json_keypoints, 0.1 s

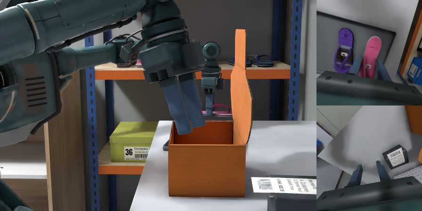R 477 -373 204, 28 -12 -95, 41 91 0, 40. L 544 487 59, 0 0 -100, 17 99 0, 40. Base. Camera 477 -1039 346, -7 98 -17, 100 7 -1
{"right": {"points": [443.3, -358.6, 317.9, 464.2, -400.9, 203.6, 488.9, -345.9, 203.6]}, "left": {"points": [544.2, 486.4, 179.0, 548.9, 516.5, 59.1, 538.6, 457.0, 59.0]}, "base": [0.0, 0.0, 0.000]}

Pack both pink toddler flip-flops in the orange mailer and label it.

{"right": {"points": [443.2, -358.4, 317.7, 464.1, -400.7, 203.3, 488.8, -345.7, 203.4]}, "left": {"points": [535.3, 450.4, 204.9, 541.6, 476.1, 84.4, 523.6, 422.2, 85.4]}, "base": [-0.1, 0.1, 0.000]}
